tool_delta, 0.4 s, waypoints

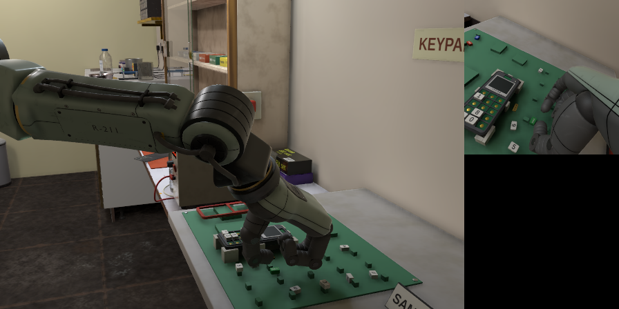R 65 321 586, -14 97 22, 95 7 30, 7, tips 22 37 128, 24 76 131, 8 52 90, -13 48 80. Base. Camera 342, 0 26 97, 100 1 0

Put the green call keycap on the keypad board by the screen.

R503500517500500501501t500499500i500500499m500500499r500500500 B500500500
